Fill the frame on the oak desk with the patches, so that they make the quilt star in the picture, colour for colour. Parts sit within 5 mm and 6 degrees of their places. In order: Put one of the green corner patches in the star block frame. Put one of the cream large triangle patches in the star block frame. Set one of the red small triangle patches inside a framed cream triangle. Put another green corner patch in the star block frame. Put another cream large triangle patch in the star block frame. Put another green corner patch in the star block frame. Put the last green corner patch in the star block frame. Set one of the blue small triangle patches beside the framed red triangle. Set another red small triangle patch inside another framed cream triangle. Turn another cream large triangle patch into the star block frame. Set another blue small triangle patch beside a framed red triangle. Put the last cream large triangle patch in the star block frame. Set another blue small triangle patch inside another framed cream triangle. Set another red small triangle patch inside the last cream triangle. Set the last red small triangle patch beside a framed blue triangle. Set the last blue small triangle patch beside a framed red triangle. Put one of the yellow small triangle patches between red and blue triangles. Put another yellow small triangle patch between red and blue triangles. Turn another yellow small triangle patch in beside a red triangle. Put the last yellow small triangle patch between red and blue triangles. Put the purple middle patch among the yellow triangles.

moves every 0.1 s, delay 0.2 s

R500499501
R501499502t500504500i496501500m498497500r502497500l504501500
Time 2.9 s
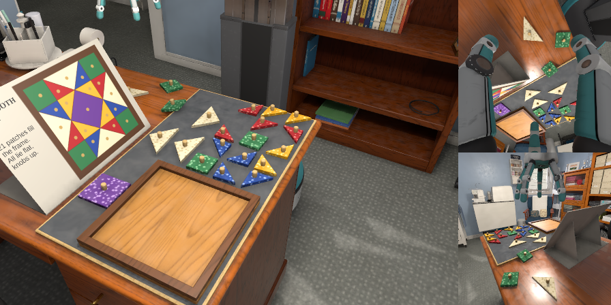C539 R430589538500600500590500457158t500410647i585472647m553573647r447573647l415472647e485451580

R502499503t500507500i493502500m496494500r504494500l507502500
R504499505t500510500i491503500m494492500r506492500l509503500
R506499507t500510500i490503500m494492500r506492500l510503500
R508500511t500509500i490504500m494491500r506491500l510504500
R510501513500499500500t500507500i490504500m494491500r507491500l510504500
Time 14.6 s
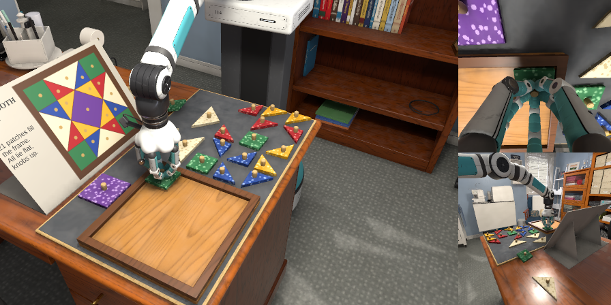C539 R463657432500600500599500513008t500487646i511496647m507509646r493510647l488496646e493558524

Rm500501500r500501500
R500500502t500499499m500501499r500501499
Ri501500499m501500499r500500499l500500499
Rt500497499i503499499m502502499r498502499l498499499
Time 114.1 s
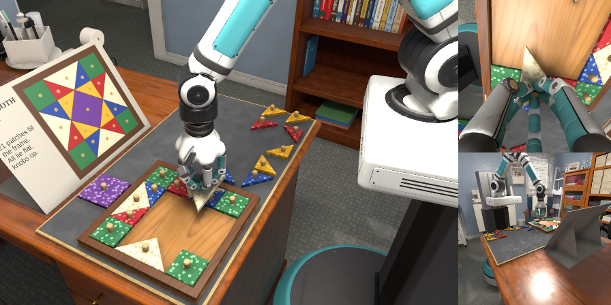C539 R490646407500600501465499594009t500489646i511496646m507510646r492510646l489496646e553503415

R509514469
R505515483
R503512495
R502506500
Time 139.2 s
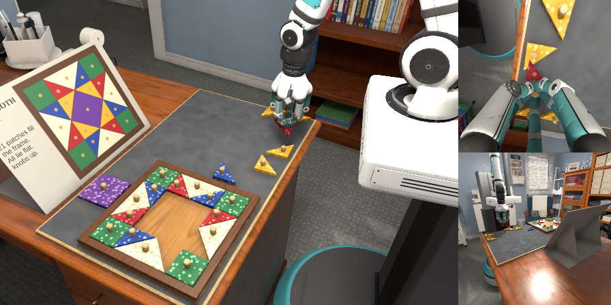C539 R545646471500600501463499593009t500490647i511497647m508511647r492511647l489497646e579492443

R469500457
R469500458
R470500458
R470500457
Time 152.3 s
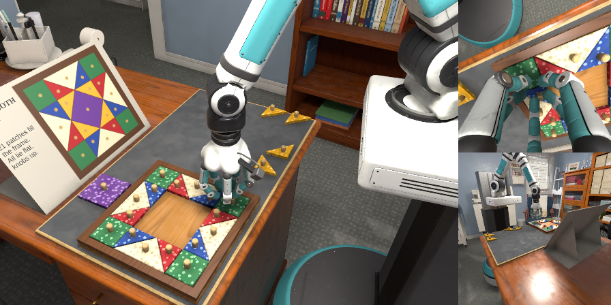C539 R505649409500600499403500523028t500478647i521493646m513518647r487518647l479493646e557500415

R527499547501489500500
R527500547501489500500
R526500548500489500500
R526499548500489500500
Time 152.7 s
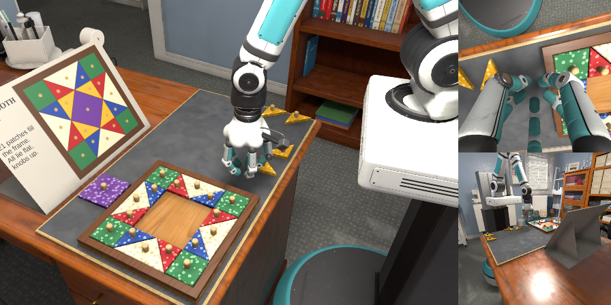C539 R516649430499600500400499506028t500478647i521493646m513518647r487518647l479493646e562496425

R527499547501489500500
R527499547501488499500
R527499548501489499500
R527499548501489500500
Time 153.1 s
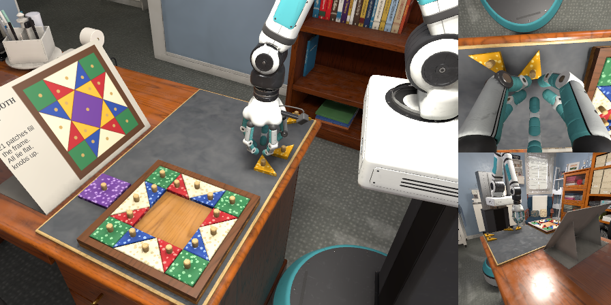C539 R528649451500600499401499488028t500478647i521493646m513518647r487518647l479493646e568494435

R527499547501489500500
R526500547501489499500
R526500548501489499500
R526499548501489500500
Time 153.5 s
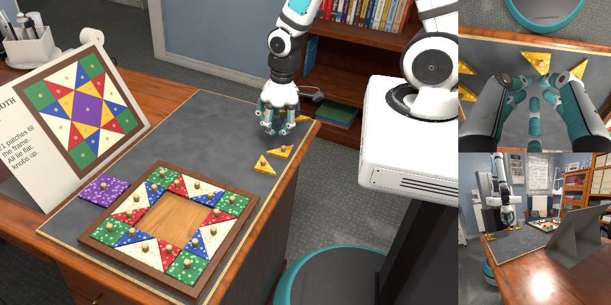C539 R540649471500600499404499471028t500478647i521493646m513518647r487518647l479493646e574494445

R526499548501489500500
R527500547501489499500
R524500544501490499500
R520500538501491500500
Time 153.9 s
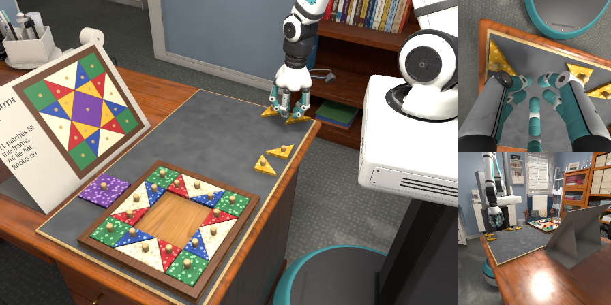C539 R552649492499600499411499455028t500478647i521493646m513518647r487518647l479493646e579496454

R515502527501493500500
R508506515501496499500
R503506506501498499500
hold
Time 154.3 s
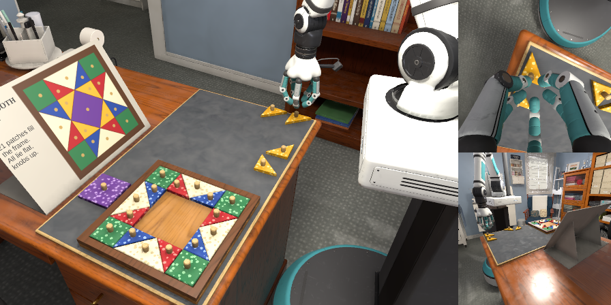C539 R560650506500600499417499445028t500478647i521493646m513518647r487518647l479493646e583498463

hold
hold
hold
hold
R500500499
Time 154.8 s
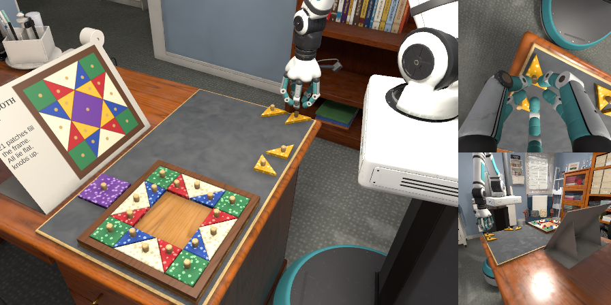C539 R560651507500600500417500444028t500478647i521493646m513518647r487518647l479493646e583499464

hold
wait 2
R501509500
R500518500t500502500i499500500m499499500r501499500l501501500
R500521500t500505500i496501500m497496500r503496500l504502500
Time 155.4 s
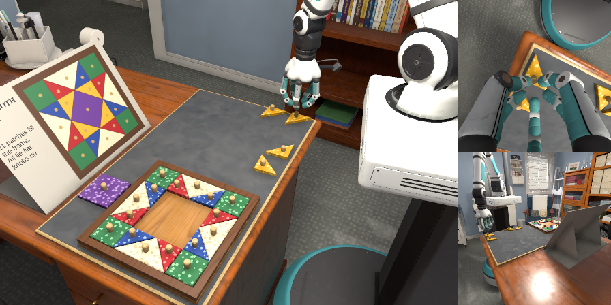C539 R560652507500600500417500444028t500478647i521493646m513518647r487518647l479493646e583499464

R501518500
R501511500t500505500i496502500m497496500r503496500l505501500
R500505500t500505500i496502500m497496500r503496500l505501500
Rt500505500i496502500m497496500r503496500l505501500
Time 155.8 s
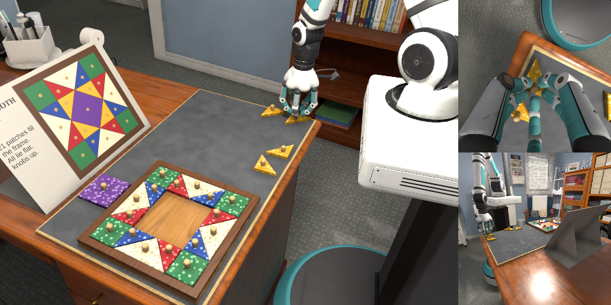C539 R560660507500600500417500444021t500482647i519494646m511515647r489515647l482494647e579505471

Rt500505500i495501500m497495500r503495500l505502500
R501499499i495501500m497495500r504495500l505502500
Rt500500499i495501500m499499499r501499499l501501499
R501498499i495502500l500500499
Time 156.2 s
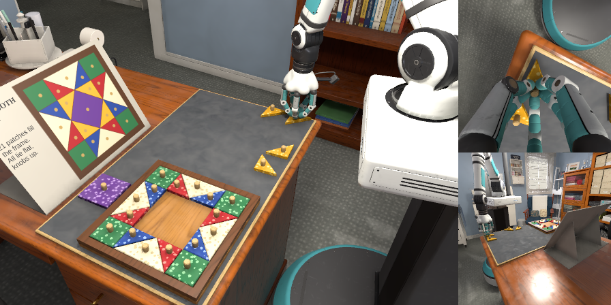C539 R560662508500600500417500444012t500487647i514496647m508511647r491512647l486495647e579506472

R501493499t500507497i494502496m494492495r506492495l508503496
R500485499t500512494i488504491m490486491r510486491l515505492
R495473494i488504491
R488465486
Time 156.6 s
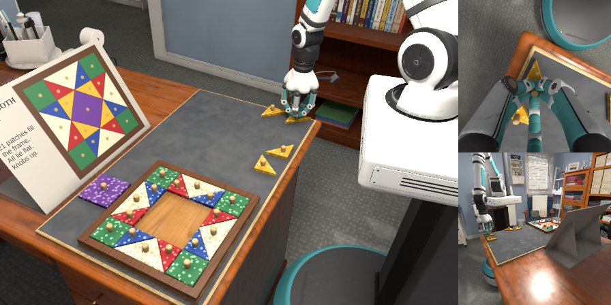C539 R560660507500600500417500444011t500487647i512496648m508511647r491511647l486496647e579505471

R477471475t500511494i487504492m490487491r510486490l515505491
R468482466t500512494i485505491m489486490r511485489l516506490
R464492462t500513492i484505489m488484488r512483487l518506488
R463498462t500514492i483506489r513483487l519506488
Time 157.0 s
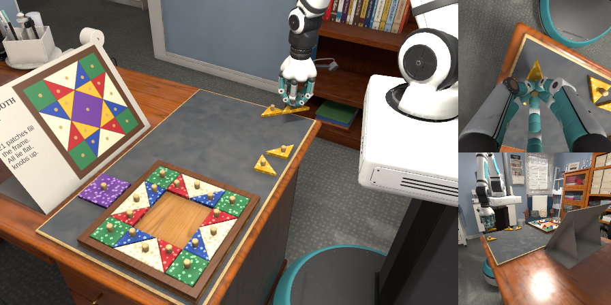C539 R554648501500600500417500444009t500488647i511496646m507510647r492510647l488496647e581497459

R463500462
R462500461499499501500m487484487
R462500461
R463500461
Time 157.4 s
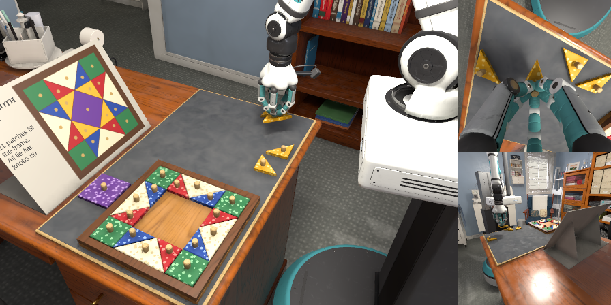C539 R537646485501600501417501444008t500488647i511496646m507510647r492510647l488496647e575495450

R463500461
R463500461
R463500461
R463499462
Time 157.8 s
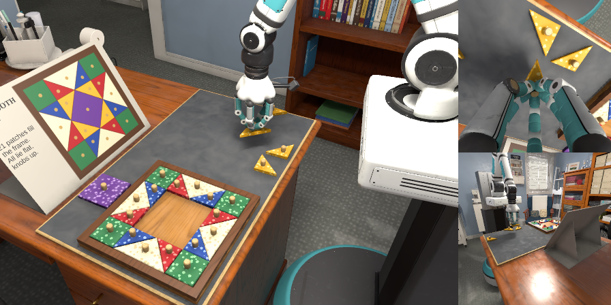C539 R520646468501600501418501443008t500488647i511496646m507510647r492510647l488496647e567496442

R463500462
R463500462
R463500462
R463499462
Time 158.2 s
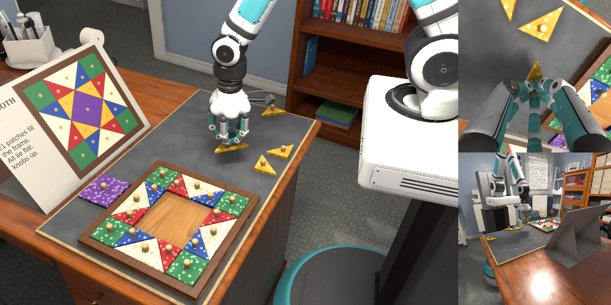C539 R504646450500600501418501443008t500488647i511496646m507510647r492510647l488496647e559499435

R463499462
R463500462
R464500462
R466502464500499501500
